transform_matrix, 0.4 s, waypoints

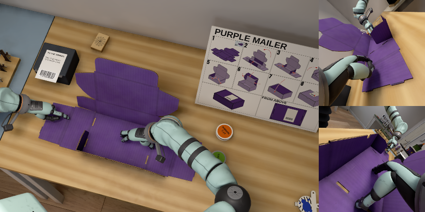R 494 -62 13, 1 3 -100, 3 100 3, 81, tips 13 -10 102, 18 89 104, 4 90 105. L 509 244 14, 5 -15 -99, -37 91 -16, 0, tips 28 -65 80, 24 -92 102, 4 -34 54. Base. Camera 92 -256 1346, 38 11 -92, 25 -97 -1
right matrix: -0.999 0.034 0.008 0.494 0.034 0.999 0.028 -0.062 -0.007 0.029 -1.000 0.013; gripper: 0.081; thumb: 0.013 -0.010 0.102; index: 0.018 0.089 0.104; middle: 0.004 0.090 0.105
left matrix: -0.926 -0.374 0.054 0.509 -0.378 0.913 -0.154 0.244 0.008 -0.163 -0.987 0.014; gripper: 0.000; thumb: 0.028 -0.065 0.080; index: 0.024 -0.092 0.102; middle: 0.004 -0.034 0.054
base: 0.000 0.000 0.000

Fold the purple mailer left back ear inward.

right matrix: -0.999 0.038 0.002 0.494 0.038 0.999 0.014 -0.062 -0.001 0.014 -1.000 0.003; gripper: 0.072; thumb: 0.013 -0.005 0.103; middle: 0.002 0.085 0.106
left matrix: -0.898 -0.436 0.063 0.584 -0.440 0.887 -0.140 0.245 0.005 -0.153 -0.988 0.010; thumb: 0.027 -0.066 0.080; index: 0.025 -0.092 0.102
